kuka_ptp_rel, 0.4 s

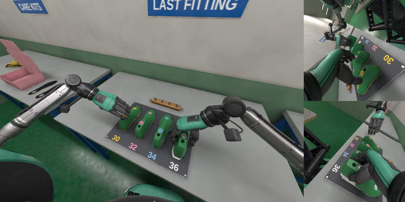R joints 35 46 -40 125 85 -80 -17, 309 -59 954, -26 4 -96, 15 99 0, 38, tips 16 18 124, 22 71 126, 4 71 125, -12 70 122, -28 88 110. L joints 11 61 -6 109 115 -82 -98, 390 234 970, 27 -34 -90, 40 89 -22, 70, tips 15 -4 125, 21 -89 126, 4 -89 125, -12 -90 122, -27 -91 108. Torso joints 296. Base. Camera 115 16 1355, 70 15 -69, 19 -98 -1

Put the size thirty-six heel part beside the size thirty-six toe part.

R: PTP_REL {A1 -0.77, A2 0.23, A3 -0.25, A4 -0.24, A5 -0.47, A6 0.67, A7 -0.76}
R: GRIP(23.4)
L: PTP_REL {A1 0.03, A2 0.00, A3 -0.03, A4 0.10, A5 -0.05, A6 0.05, A7 0.10}
L: GRIP(70.4)
